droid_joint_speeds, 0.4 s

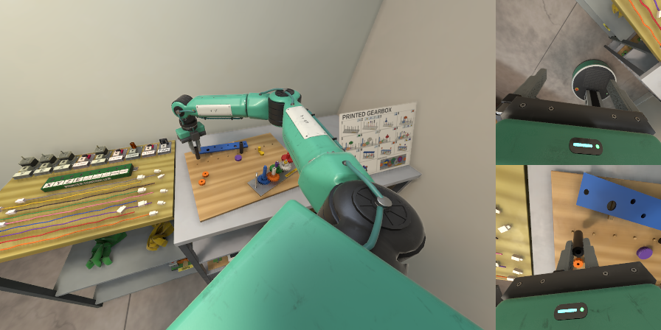R joints 90 42 -96 75 -88 84 39, 706 -321 96, 0 0 -100, -12 -99 0, 18. L joints 110 57 -95 109 104 -97 52, 535 301 266, 0 0 -100, 0 -100 0, 110. Torso joints 637. Base. Head -46 44. Camera 114 -57 582, 50 -52 -70, -72 -70 0

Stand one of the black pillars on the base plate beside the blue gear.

[0.16, 0.51, -0.04, 0.81, 0.01, 0.08, 0.29, 1.00, 0.00, 0.00, 0.00, -0.01, 0.00, -0.01, -0.01, 0.00, -0.004, 0.000, 0.000, 0.000, 0.00, 0.00]
